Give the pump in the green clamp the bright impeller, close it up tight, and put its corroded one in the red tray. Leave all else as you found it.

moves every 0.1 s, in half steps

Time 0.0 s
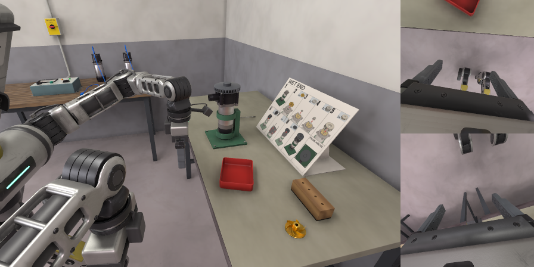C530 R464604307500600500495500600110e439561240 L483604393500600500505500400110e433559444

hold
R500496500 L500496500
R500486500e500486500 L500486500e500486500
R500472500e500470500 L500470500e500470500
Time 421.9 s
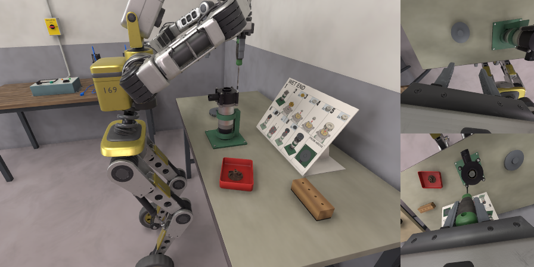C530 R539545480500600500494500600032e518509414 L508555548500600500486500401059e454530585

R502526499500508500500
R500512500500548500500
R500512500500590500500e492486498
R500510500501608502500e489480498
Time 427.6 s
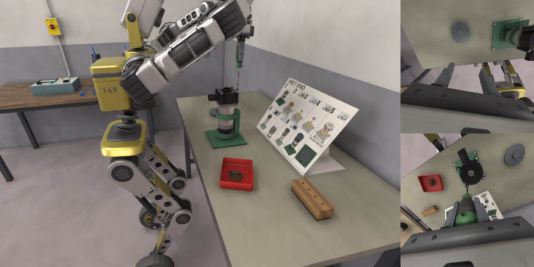C530 R539547480500600500514500599032e518509413 L508555548500600500486500401059e454530585

R500510500500614500500e491484497
R500510500500614500500e489484498
R500510500498616501500e488484500
R500510500498616501500e487482501
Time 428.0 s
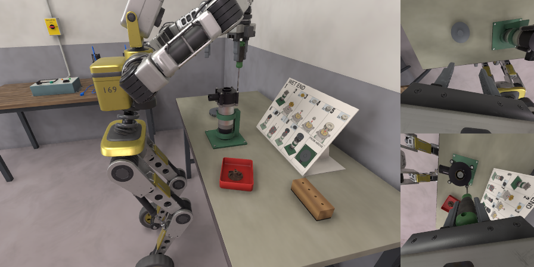C530 R539547480500600500584500554032e515505413 L508555548500600500486500401059e454530585

R498510501500614500500e484480501
R498510501500614500500e482480502
R498510501500614500500e483480504
R498510501498614501500e483480506
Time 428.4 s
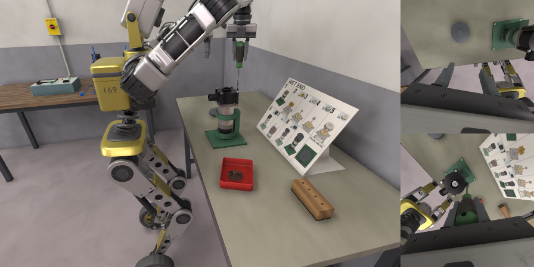C530 R539547479500600500596500472032e511500413 L508555548500600500486500401059e454530585

R499510503498616501500e481480507
R499510503500616500500e480482510
R499510503500614500500e478482510
R499510503500614500500e477480512
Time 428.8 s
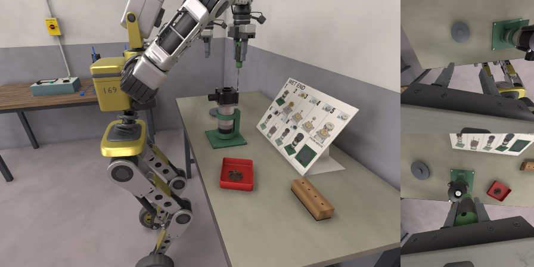C530 R539547480500600500541500409032e506495415 L508555548500600500486500401059e454530585

R499510503500614500500e476480515
R499510503500614500500e476480515
R501510502500616500500
R501510502498616501500e488492510
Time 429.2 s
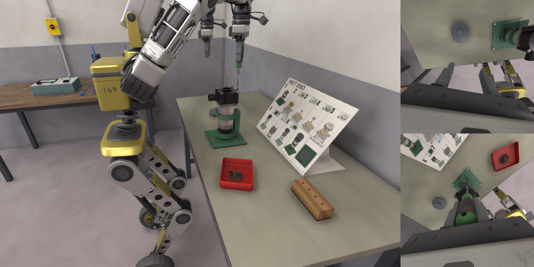C530 R539547480500600500457500410032e501491418 L508555548500600500486500401059e454530585

R501510502498614501500e500502504
R501508502500606500500e503504501
R501498502500568500500e506504498
R501488502500518500500
